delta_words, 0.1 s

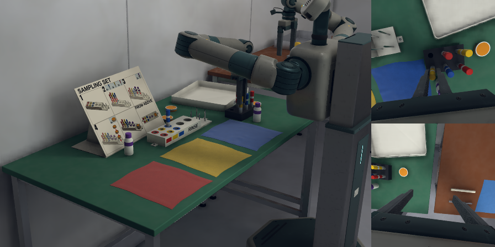R 526 641 2682, 0 100 0, 62 0 79, 128. L 270 808 2358, 1 100 -1, 62 0 79, 23. Base. Camera 899, 0 36 93, 100 -1 0

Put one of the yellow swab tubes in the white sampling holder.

R right 0 L right 0 close 3
